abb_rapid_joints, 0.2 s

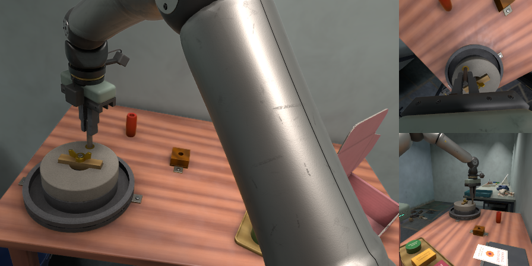R joints -43 42 -5 79 4 59 67, 510 390 940, 0 0 -100, -50 -87 0, 11. Torso joints 507. Camera -54 196 1363, 82 -7 -56, 4 -98 18
MoveAbsJ [-43.0,41.9,-5.1,79.0,3.7,59.2,67.1], vmax, fine, tool0;
g_MoveTo 11.1;
Set_torso [507.5];

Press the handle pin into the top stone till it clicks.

MoveAbsJ [-43.0,41.9,-5.1,78.9,3.7,59.3,67.1], vmax, fine, tool0;
g_MoveTo 34.1;
